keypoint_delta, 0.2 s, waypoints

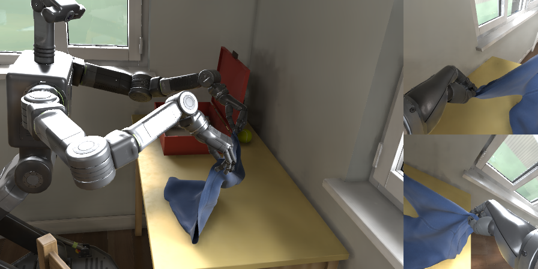R 96 581 1023, 8 100 3, 99 -8 -9, 0, tips 22 63 116, 20 86 129, 4 43 124, -13 69 122, -27 71 110. L 173 600 1329, 6 90 -43, -96 17 23, 0, tips 15 -44 124, 24 -48 125, 5 -49 127, -13 -47 122, -28 -49 109. Base. Camera 818, 3 43 90, 100 -8 0

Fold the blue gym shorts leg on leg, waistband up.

R518520495504500500504500500t497503499i500502499m500497497r500500500l500500500 L505510498502500500502500500t503476489i495515493m499509495r500499500l500500500 B500501500
